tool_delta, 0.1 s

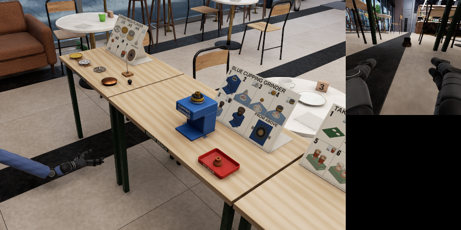R -576 1582 1872, 70 12 71, 71 -1 -70, 141, tips 0 -83 177, 15 81 178, -15 81 178. Base. Camera 1683, 1 53 84, 100 -2 0

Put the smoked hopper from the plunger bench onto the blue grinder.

R501500500500500500501t500500500i500500500m500500500 B503490500
